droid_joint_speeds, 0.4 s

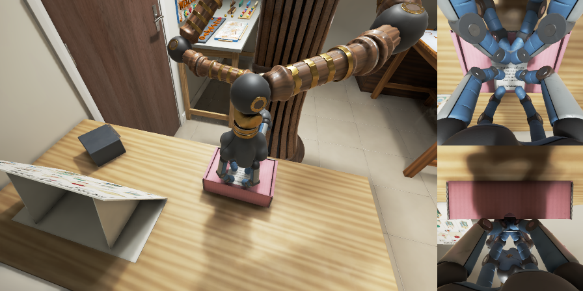R joints 53 48 -116 116 -24 -76 39, 711 -94 894, 91 -3 -41, 31 70 65, 3, tips 0 -12 178, 12 -2 178, 0 11 178, -12 0 178. L joints 1 75 -89 55 77 -83 8, 786 -97 886, -1 0 -100, -69 72 1, 38, tips 0 29 178, 29 0 178, 0 -29 179, -29 0 179. Torso joints 377. Base. Camera 1153 -66 1396, -66 -18 -73, -26 96 0

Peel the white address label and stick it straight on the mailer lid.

[0.00, 0.00, 0.00, 0.00, 0.00, 0.00, 0.00, 0.94, 0.000, -0.017, 0.002, 0.020, -0.001, 0.003, 0.000, 0.022, 0.003, -0.021, 0.000, 0.003, 0.00, 0.00, 0.00, 0.00, 0.00, 0.00, 0.00, 0.78, 0.000, 0.003, 0.003, 0.000, 0.000, 0.000, 0.000, -0.003, 0.002, 0.000, 0.000, 0.000, 0.000, 0.000, 0.000, 0.000]
